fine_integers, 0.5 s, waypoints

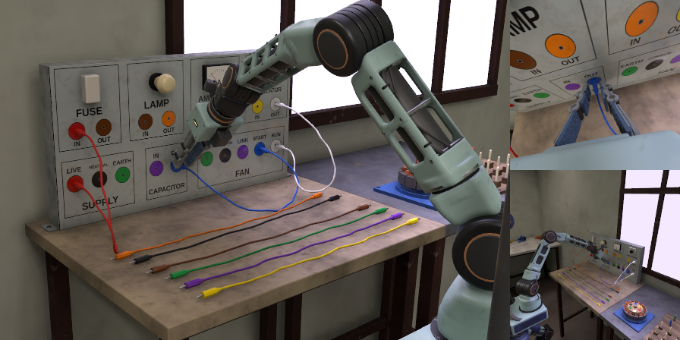R 770 33 117, 72 0 -69, -1 -100 -1, 24. Base. Camera -421 831 504, 74 -62 -28, -64 -77 2
77042,3332,11714,-28844,155,-12261,2363,0,0,0

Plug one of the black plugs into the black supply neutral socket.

66107,9322,14172,-25885,-7624,-10883,2366,8,-1,-1
